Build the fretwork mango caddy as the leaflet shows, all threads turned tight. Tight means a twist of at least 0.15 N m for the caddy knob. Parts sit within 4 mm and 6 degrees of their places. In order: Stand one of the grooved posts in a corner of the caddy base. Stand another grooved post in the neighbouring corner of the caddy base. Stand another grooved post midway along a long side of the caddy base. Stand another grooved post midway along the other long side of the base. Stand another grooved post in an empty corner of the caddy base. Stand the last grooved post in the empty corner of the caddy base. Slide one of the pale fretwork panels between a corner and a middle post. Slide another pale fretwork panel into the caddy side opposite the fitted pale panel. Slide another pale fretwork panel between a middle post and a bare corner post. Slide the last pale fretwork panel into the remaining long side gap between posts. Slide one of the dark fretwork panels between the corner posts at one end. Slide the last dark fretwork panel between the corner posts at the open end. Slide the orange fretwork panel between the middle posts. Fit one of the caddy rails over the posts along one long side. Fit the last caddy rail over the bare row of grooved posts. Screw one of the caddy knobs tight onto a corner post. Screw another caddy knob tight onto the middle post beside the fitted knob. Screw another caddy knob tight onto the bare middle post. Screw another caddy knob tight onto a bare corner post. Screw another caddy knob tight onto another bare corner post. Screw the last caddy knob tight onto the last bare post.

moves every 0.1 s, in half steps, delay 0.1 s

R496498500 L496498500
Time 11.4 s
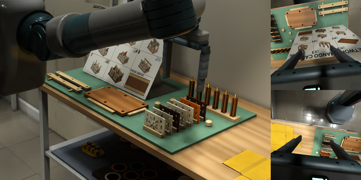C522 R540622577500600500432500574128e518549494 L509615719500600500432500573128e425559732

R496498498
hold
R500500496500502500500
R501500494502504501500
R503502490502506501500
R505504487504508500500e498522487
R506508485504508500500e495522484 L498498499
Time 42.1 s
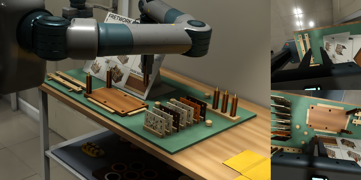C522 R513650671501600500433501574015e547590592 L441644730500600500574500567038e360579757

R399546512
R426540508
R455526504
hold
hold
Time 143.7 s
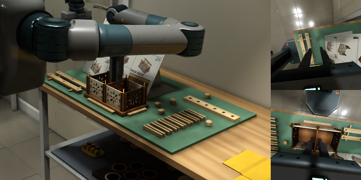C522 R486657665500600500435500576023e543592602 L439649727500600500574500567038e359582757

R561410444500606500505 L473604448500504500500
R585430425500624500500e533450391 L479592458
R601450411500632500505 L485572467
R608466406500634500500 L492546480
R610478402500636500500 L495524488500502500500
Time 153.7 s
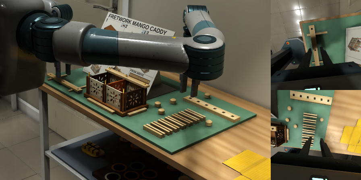C522 R550644610500600500567500426038e545583525 L427670708501600500573500568039e358593756

hold
L496500500
hold
hold
L497514501
L497530501500502500500
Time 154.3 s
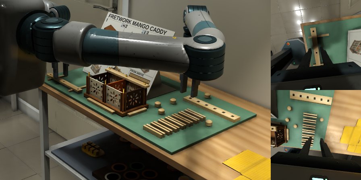C522 R550644610500600500567500426038e545583525 L425672709500600500573500568039e355594756

L497540501
L498536499
L498524499
hold
L498504499
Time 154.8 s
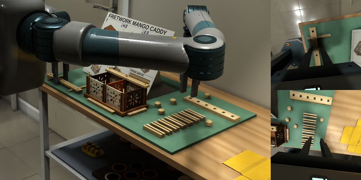C522 R550644610500600500567500426038e545583525 L425678709500600500574500567039e355597756

L498500499500500500461
L498500499
hold
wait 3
L497476496
L496452491
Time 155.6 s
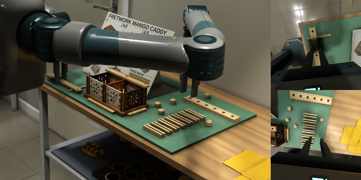C522 R550644610500600500567500426038e545583525 L425678709500600500574500567023e355597756

L493426469
L496412444
L512410421e579452505
L533414407e619450502
L557426401e649454492
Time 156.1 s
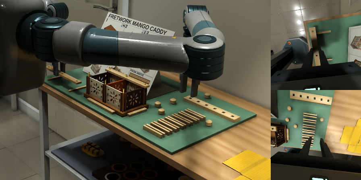C522 R550644610500600500567500426038e545583525 L425664701501600500574499567023e364589757

L574436401e662458484
L588444406e667458470
L595450410e664466460
L603456412e657468451
L606462414
